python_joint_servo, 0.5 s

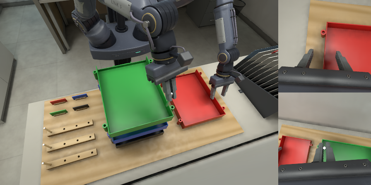R joints -29 50 -2 49 -24 62 16, 670 22 358, 48 13 -87, 26 -97 0, 6. L joints 22 44 0 84 -18 22 -12, 600 393 81, 42 0 -91, 0 -100 0, 60. Torso joints 587. Base. Camera 861 -148 749, -50 17 -85, 28 96 3
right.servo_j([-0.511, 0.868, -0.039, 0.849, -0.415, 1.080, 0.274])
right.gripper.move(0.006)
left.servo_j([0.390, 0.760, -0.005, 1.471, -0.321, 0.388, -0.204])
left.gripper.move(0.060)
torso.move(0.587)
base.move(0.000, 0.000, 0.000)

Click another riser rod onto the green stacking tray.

right.servo_j([-0.545, 0.922, -0.044, 0.847, -0.423, 1.046, 0.311])
right.gripper.move(0.000)
